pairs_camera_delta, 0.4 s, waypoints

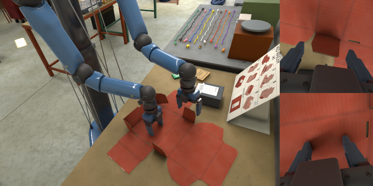R 82 181 904, 22 79 57, -65 55 -52, 70. L 251 81 896, 19 78 59, -72 -29 63, 94. Base. Camera 763, -9 -74 -67

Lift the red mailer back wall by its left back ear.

R: position x=+1 y=+10 z=+9 rotation rx=+0.1 ry=-0.1 rz=-0.3 grip=+1 | L: position x=-6 y=+11 z=+18 rotation rx=+0.9 ry=-0.5 rz=+1.2 | base forward=+0 left=+0 turn_left=+0.0
